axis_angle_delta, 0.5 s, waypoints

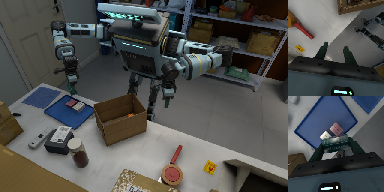R 473 -313 929, 9 -16 -98, -59 -80 8, 75. L 422 324 1011, 0 0 -100, -87 -49 0, 50. Base. Camera 1163 499 1729, -69 -28 -67, -40 92 2

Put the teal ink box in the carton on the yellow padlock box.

right position: -0.3 8.3 5.2; rotation: 0.06 0.12 0.99 42.6; gripper: 7.3
left position: 0.0 0.0 0.0
base: 0.0 0.0 0.0
